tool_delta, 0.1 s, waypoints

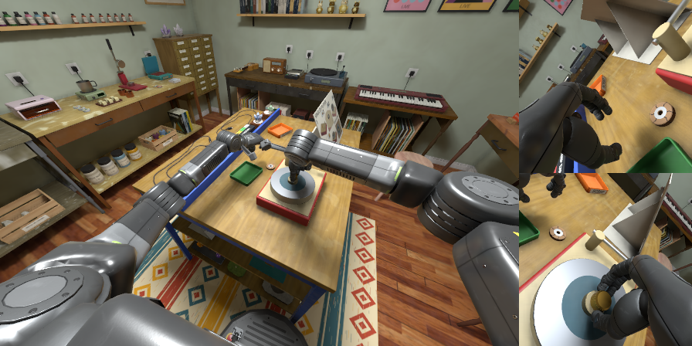R 129 445 467, 0 100 -1, 35 0 94, 27, tips 16 26 124, 24 68 125, 6 68 126, -10 43 56, -22 42 51. L -10 490 680, 11 91 39, -68 36 -64, 43, tips 15 -18 124, 24 -76 126, 6 -76 125, -10 -40 66, -21 -40 59. Base. Camera 577, 0 68 73, 100 0 0

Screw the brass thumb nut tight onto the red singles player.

R502500500500501424500t500500500i500499500m500500500r500500500l500500500 L499500500500500500499t500500500m500500500r500500500l500500499 B500500500
